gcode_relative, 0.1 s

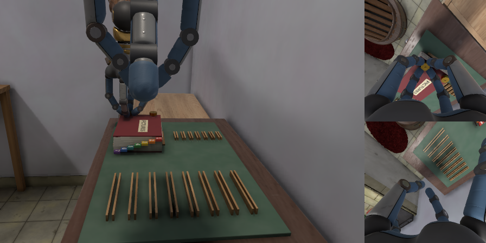R 610 -290 1158, 0 0 -100, 100 0 0, 9, tips 0 -14 179, 146 0 157, 0 14 179, -146 0 158. L 553 194 955, 0 0 -100, 14 99 0, 19, tips 0 19 178, 19 3 178, 1 -19 177, -19 -2 177. Base. Camera 613 -627 1217, 13 93 -34, 99 -12 5

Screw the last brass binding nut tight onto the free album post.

T1 G91 G1 X0.0 Y0.0 Z0.0 A0.0 B0.0 C0.0 S9.1
T2 G91 G1 X-0.3 Y0.1 Z-0.1 A0.0 B0.0 C-10.4 S4.0
